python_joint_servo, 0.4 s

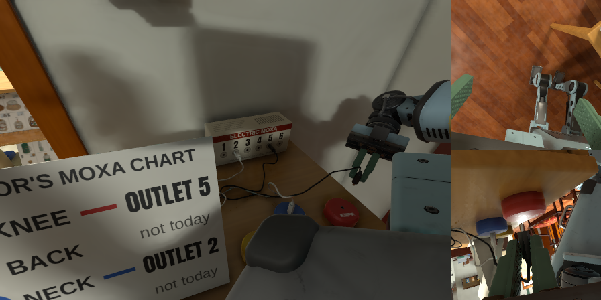R joints 107 131 -92 100 -28 103 -119, 148 -526 877, 8 86 -50, -99 10 1, 12. L joints 26 138 44 97 143 -105 38, 389 294 1154, 0 0 -100, 0 -100 0, 110. Torso joints 271. Base. Head -54 36. Camera 206 -71 1188, 47 -66 -58, -81 -58 0
right.servo_j([1.869, 2.291, -1.605, 1.749, -0.491, 1.804, -2.070])
right.gripper.move(0.012)
left.servo_j([0.459, 2.406, 0.773, 1.698, 2.493, -1.827, 0.668])
left.gripper.move(0.110)
torso.move(0.271)
base.move(0.000, 0.000, 0.000)
head.move(-0.949, 0.622)

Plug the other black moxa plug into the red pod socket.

right.servo_j([1.893, 2.353, -1.626, 1.943, -0.494, 1.690, -2.011])
right.gripper.move(0.000)
left.servo_j([0.460, 2.407, 0.774, 1.696, 2.494, -1.829, 0.668])
torso.move(0.270)
